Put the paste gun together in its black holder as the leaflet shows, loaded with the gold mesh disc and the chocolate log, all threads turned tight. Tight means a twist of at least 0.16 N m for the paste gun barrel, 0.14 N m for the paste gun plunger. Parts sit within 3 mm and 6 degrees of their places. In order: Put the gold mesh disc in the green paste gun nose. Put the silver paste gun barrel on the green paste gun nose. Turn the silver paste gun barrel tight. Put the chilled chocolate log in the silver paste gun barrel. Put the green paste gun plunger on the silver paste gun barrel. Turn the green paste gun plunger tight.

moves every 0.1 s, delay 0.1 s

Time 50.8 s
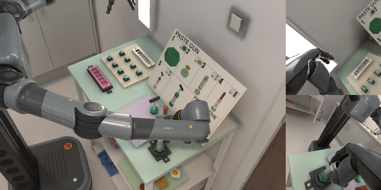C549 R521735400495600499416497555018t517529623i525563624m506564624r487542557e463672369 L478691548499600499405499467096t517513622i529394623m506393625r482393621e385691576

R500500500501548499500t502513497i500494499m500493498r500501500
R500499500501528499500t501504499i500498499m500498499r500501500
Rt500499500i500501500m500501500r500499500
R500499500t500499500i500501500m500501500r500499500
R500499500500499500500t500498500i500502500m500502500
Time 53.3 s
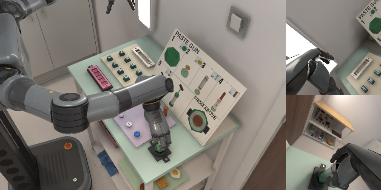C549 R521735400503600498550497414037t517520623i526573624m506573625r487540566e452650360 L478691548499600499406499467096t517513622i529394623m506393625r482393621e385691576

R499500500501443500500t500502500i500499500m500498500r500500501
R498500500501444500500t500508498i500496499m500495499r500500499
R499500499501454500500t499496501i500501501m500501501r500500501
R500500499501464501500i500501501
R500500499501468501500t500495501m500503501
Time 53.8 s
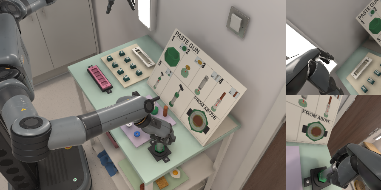C549 R521735401503600501600497495029t517525623i526571625m506570624r487540566e435651345 L478691547499600500405499467096t517513622i529394623m506393625r482393621e385691576

R501500498501476500500t500504500i500495500m500495500
Rt500506500i499493500
Ri499493500
Rt500505500i499493500m500495500
R501500500501501500500t500499500i499493500m500495500
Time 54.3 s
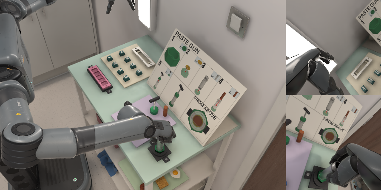C549 R521735400502600503597497523022t516527624i525566625m506566625r487540566e432652343 L478691547499600500406499467096t517513622i529394623m506393625r482393621e385691576

Ri500498499m500497500
R500500500t501509498i500495498m500498499
R500500500500501500500t502519495i500493497m500496497r500500497
R499501501500510500500t503528491i499488496m500491495
R499501501500523500500t504533487i499484494m500487494r500500497
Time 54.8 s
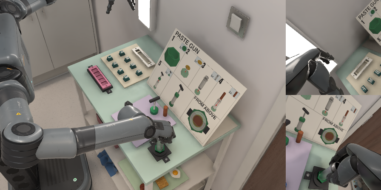C549 R521735400502600503598497519019t516528623i525563625m506564624r487540565e433652343 L478691547499600500406499467096t517513622i529394623m506393625r482393621e385691576

R501501501500530500500i499483494m500486494r500500497e514494510
R502501501499536500500r500500497
R502501500499545500500t506531488r500500497
R502501500499554499500t507531488i499483494r500500497
R502501499499557499500
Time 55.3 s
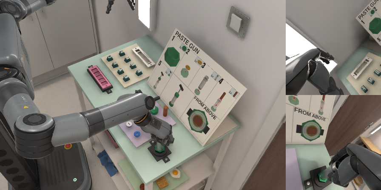C549 R521735400504600502588498452017t514529623i525563625m506564624r487540560e446650353 L477691548500600500406499467096t517513622i529394623m506393625r482393621e385691576

R501501499499558500500r500501498e540503541
R501501499498558500500
R501501500498550500500
R500501500499528500500r500501498
hold
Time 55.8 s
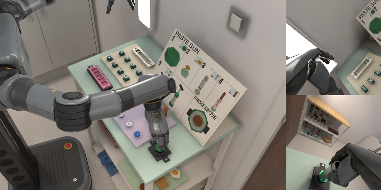C549 R521735401503600497508497400017t515529623i525563625m506563624r487541558e461653370 L478691548499600500406499467096t517513622i529394623m506393625r482393621e385691576

R499500499500502500500
hold
hold
R500501499500525500500
R500501499500550500500
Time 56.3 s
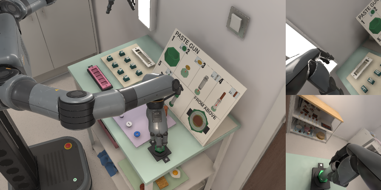C549 R521735400503600497500497400018t515529623i525563625m506563624r487542556e463655372 L478691548499600500406499467096t517513622i529394623m506393625r482393621e385691576

R501501499499558500500
R500501499499558500500
R499501499500558500500
R499501499500556499500
R499500498500544500500
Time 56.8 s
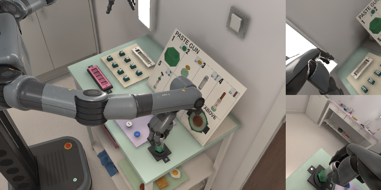C549 R521736400498600496411497454018t515529623i525563625m506563624r487542556e469668381 L478691548499600500406499467096t517513622i529394623m506393625r482393621e385691576

R500500499500530500500
R500501499500524500500t507531487r500501500
R499501499500522500500
R499501499500519499500e498501494 Le500500500
R499501499500516499500
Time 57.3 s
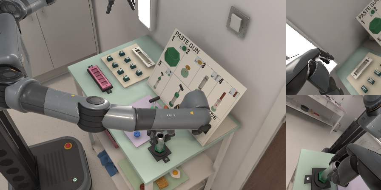C549 R521736400496600497400496507017t515529623i525563625m506564624r486543556e468672379 L478691548499600500406499467096t517513622i529394623m506393625r482393621e385691576

R499501500500514500500
R500501500500513500500
R500500500500508500500
hold
hold
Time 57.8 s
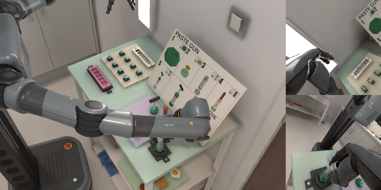C549 R521735399496600498404497527017t515529623i525562625m506564624r486543556e467672377 L478691547499600500405499467096t517513622i529394623m506393625r482393621e385691576

R500501501501506500500
R500501500500511500500
R500501500500508500500t508531487m500485493
hold
hold
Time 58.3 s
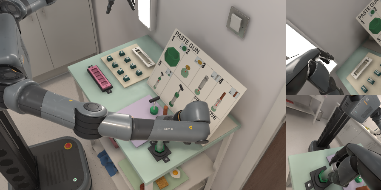C549 R521735399495600499407496537017t515529623i525561625m506565624r486543556e466673375 L478691547499600500405499467096t517513622i529394623m506393625r482393621e385691576

R500501501500507500500
R500501501500512499500
R500501501500508499500
R500501501500503500500
Rt510531487m500484493
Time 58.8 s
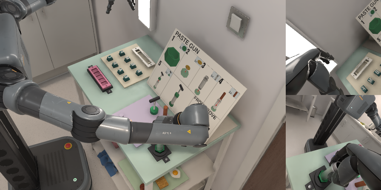C549 R520735399496600499411497546017t515529623i525561624m506565624r486543556e465673373 L478691547500600500405499467096t517513622i529394623m506393625r482393621e385691576

hold
Rt507524492i499488496m500488495
R500499500500499500500t502509498i500496499m500496499
R501498501500497500500t499500500i500501500m500501500
R501498501500496500500t499499500i500501500m500501500
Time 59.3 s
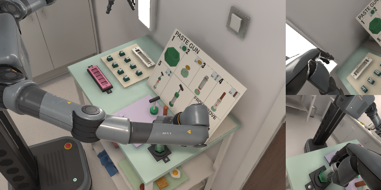C549 R521735399496600499411496545019t515528623i525562625m506565625r486543556e466673374 L478691547499600500406499467096t517513622i529394623m506393625r482393621e385691576

R500499501500496500500t500499500i500502500m500502500
R499499500500496500500t500498500i500502500m500502500
R500499500500496500500t501495500i501507500m500506500r500499502
Rt502489500i501513500m500511500r500499505
R500500500500499500500t502491500m500509500r500499505
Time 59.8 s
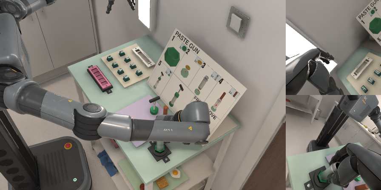C549 R521735400496600499407496538028t515524624i525567625m506570625r486542557e466673375 L478691548499600500406499467096t517513622i529394623m506393625r482393621e385691576

Rm500505500r500499505
Rr500499505
Rr500499505
hold
R500494500
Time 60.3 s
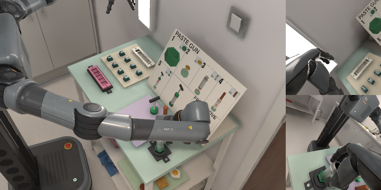C549 R521735400496600499407496537044t517516624i526577625m506577625r487541566e466672375 L478691548499600500406499467096t517513622i529394623m506393625r482393621e385691576

R500484500
R500471502t500505500i499494500m500495500
R500461505
R501463510500496500500t500505500m500495500e502481507
R502474515500490500500t500504500i500497500m500496500e506479517
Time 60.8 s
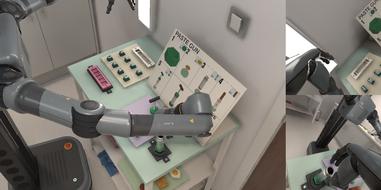C549 R521721401496600499407497537036t517520624i526572625m506573625r487541566e466665375 L478691547499600500405499467096t517513622i529394623m506393625r482393621e385691576

R503486519500481500500t501507499i500495499m500496499r500500499e509476528
R504494519501472500500t500501500i500499500m500498500r500499500e508478533
R504499519501467500500t500505499i500497499m500497499e507482535
R504505522500463500500t500499500i500502500m500501500r500500501e506488535
R504510527501459500500m500501500
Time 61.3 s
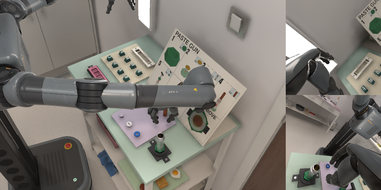C549 R523716411497600498401497489026t517525623i525568624m506569624r487540566e470655393 L478691548499600500406499467096t517513622i529394623m506393625r482393621e385691576

R505515531501457500500
R506517533501456500500
R505518533501457500500
R505518533501457500500
R505518532501457499500
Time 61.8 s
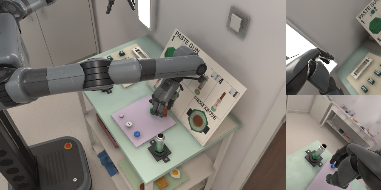C549 R525725429498600499441498420029t517524623i526570624m506570624r487540567e471653407 L478691548499600500406499467096t517513622i529394623m506393625r482393621e385691576

R505518532501458499500e496490516
R504515528501464500500e496491513
R503512522501471500500
R502507513501484500500
R501502504501495500500
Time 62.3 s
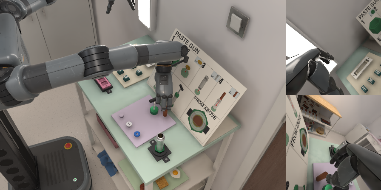C549 R528734444499600499504499400029t517524623i526570624m506570624r487540567e469650414 L478691548499600500406499467096t517513622i529394623m506393625r482393621e385691576

hold
hold
R500506500500500499500
R501514500
R501517500
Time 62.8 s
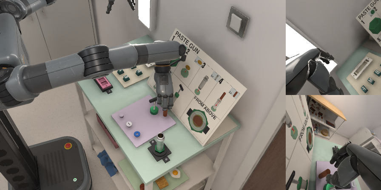C549 R528736444500600500506500400029t517524623i526570624m506570624r487540567e470651414 L478691548499600500405499467096t517513622i529394623m506393625r482393621e385691576

R501515499e503513497
R500508500e502509495
hold
hold
Rt500501500i500498500m500498500
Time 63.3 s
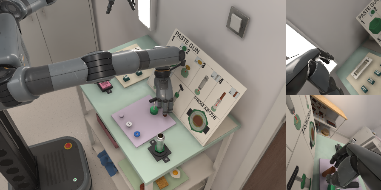C549 R528741444500600500505500400029t517524623i526570624m506570624r487540567e471655413 L478691547499600500406499467096t517513622i529394623m506393625r482393621e385691576

Rt500504500i500496500m500496500
Rm500496500
R500500499i500496500m500496500
Rt500503500i500496500m500496500
R500500500i500496500m500496500
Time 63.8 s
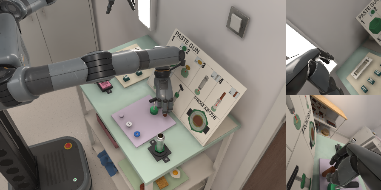C549 R528741444500600500505500400021t517528623i525566624m506565624r487540567e471655413 L478691548499600500406499467096t517513622i529394623m506393625r482393621e385691576

R500500500501500500500t500503500i500496500m500495500
Rt500503500i500496500m500495500
Rt500503500i500496500m500495500
Rt500503500i500496500m500498500
Rt500498500i500495500m500501500
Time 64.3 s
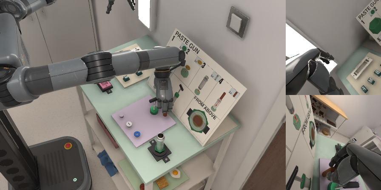C549 R528741444500600501505501400012t517530623i525560625m506559625r487540567e471655413 L478691547499600500406499467096t517513622i529394623m506393625r482393621e385691576

Rt500502499i500499499m500498499
Rt500506498i500499499m500496498r500500498
Rt501509498i500499499r500500497
Rt500507499m500497499
Rr500500497
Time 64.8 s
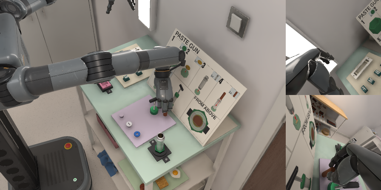C549 R528741444500600501505501400011t517531623i525559624m506559624r487540565e471655413 L478691548499600500406499467096t517513622i529394623m506393625r482393621e385691576

Rt500506499i500497499m500496499r500500497
Rt501507498m500495498
Ri500496499r500500497
R500498500t501508498
R500490499m500495498r500500497
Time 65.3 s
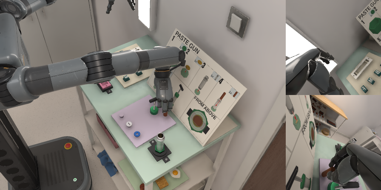C549 R528741444500600501505501400010t517532623i525559624m506559625r487541561e471655413 L478691548499600500406499467096t517513622i529394623m506393625r482393621e385691576

R499480496t500508498r500501497
R496472483500498500500
R494467469500495500500
R492466457500494500500m500494498r500501499
R491467450500493500500t501509498i500496499
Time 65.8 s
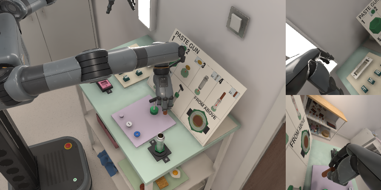C549 R527727434501600501510501401010t517532623i525559624m506559625r487542557e467642398 L478691548499600499406499467096t517513622i529394623m506393625r482393621e385691576

R490468448500493501500r500501499e478479447
R490468449499493501500t501510497e476487448
R492470453499493500500m500494497
R493475458499494500500
R494490471499496501500
